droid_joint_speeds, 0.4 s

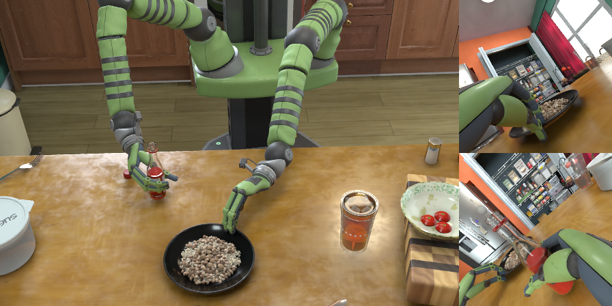R joints 38 37 7 107 118 45 -91, 713 -390 60, 55 78 -31, 82 -57 0, 20, tips 14 25 148, 23 62 141, 6 57 143. L joints -33 84 -26 50 -24 -30 28, 893 -239 27, 57 -44 -69, -55 43 -72, 8, tips 15 -26 147, 23 -49 144, 6 -50 144. Torso joints 366. Camera 1958 -346 1139, -77 8 -63, 13 99 -3

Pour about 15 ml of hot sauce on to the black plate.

[-0.26, -0.05, -0.10, -0.18, 0.22, -0.24, -0.51, 0.96, 0.000, 0.000, 0.000, 0.000, 0.000, 0.000, 0.000, 0.000, 0.000, 0.00, 0.00, 0.00, 0.00, 0.00, 0.00, 0.00, 1.00, 0.000, 0.000, 0.000, 0.000, 0.000, 0.000, 0.000, 0.000, 0.000, 0.000]
